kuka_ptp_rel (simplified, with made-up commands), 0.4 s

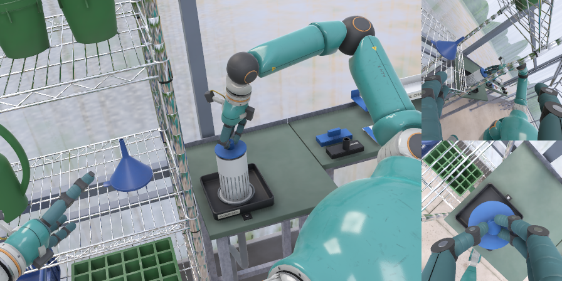R joints 148 65 -92 111 -74 83 -33, 493 -102 185, 30 1 -95, 30 -95 8, 9, tips 0 -13 143, 12 12 145, -12 15 145. L joints 46 68 44 97 -48 88 -64, 432 348 330, 33 -94 -10, -51 -27 81, 126, tips 0 75 145, 12 -74 147, -12 -74 147. Torso joints 379. Base. Camera -234 573 858, 64 -54 -55, -70 -70 -12

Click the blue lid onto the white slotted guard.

R: PTP_REL {A1 -0.84, A2 -0.23, A3 -0.26, A4 0.55, A5 -0.91, A6 -0.79, A7 0.60}
R: GRIP(0.0)
R: SET_thumb({thumb_x 0.0, thumb_y 0.0, thumb_z 1.0})
R: SET_middle({middle_x 0.0, middle_y -1.1, middle_z -1.0})
L: PTP_REL {A1 0.02, A2 -0.01, A3 -0.05, A4 -0.15, A5 -0.01, A6 0.06, A7 -0.10}
